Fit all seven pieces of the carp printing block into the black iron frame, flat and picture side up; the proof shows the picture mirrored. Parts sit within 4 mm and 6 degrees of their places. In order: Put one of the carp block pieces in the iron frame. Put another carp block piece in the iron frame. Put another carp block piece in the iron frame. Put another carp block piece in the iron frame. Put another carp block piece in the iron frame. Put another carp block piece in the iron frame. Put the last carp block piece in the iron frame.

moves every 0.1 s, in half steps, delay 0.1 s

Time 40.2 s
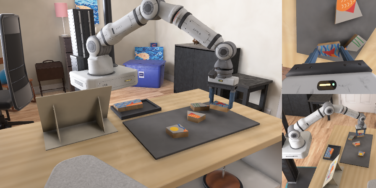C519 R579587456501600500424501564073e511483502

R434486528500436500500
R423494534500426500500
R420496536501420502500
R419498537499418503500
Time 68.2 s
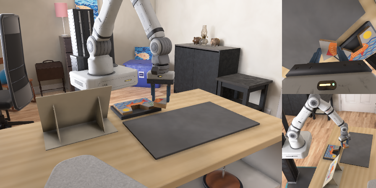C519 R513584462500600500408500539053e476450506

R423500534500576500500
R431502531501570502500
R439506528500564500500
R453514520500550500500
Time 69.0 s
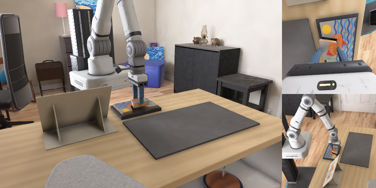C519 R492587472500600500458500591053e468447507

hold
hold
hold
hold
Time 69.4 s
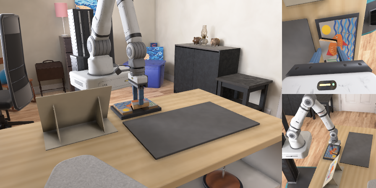C519 R492589472500600500458500591053e469447506

R500500500500502500500
R500502500
R500506500
R498510501
R498510504
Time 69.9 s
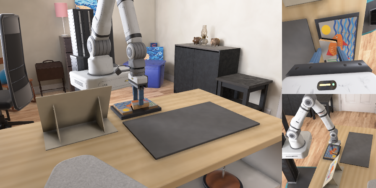C519 R492589472500600500459500591053e469448506

R496510505
R496508505
R496508505
R498508504
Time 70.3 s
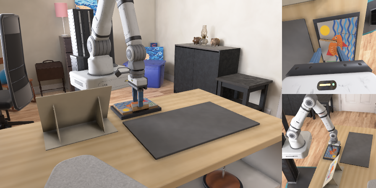C519 R491592473500600500459500591053e470449504

R499510503
R500512500
R500512500
hold
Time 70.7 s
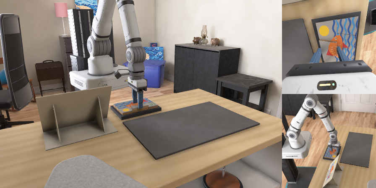C519 R491594473500600500459500591053e471450503

hold
hold
R500500500500500500512
hold
hold
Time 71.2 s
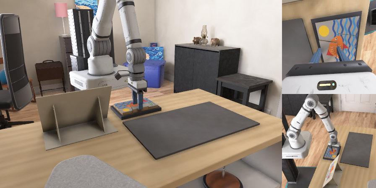C519 R491594473500600500459500591058e471450502

hold
R500492500
R500476500
R498454504
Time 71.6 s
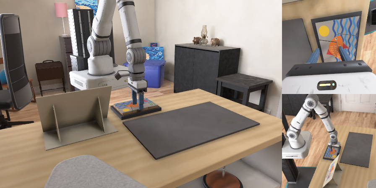C519 R491594473500600500459500591065e471450503

R496430508
R494418512
R489414515
R489426515
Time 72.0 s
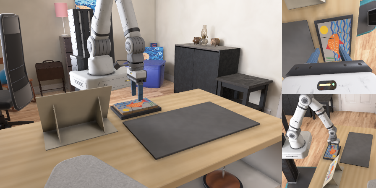C519 R491581474500600500459500591065e464443513

R490446514
R494470509
R498488504
hold
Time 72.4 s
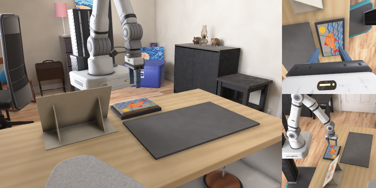C519 R489569477500600500459500591065e457437523

R500500500
hold
hold
hold
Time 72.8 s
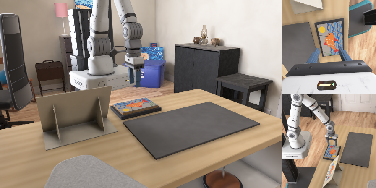C519 R488569477500600500459500591065e457437523

hold
hold
hold
hold
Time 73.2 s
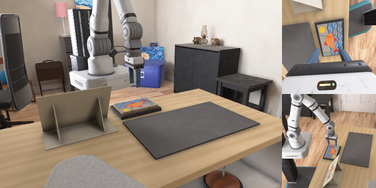C519 R488569477500600500459500591065e457437523

done
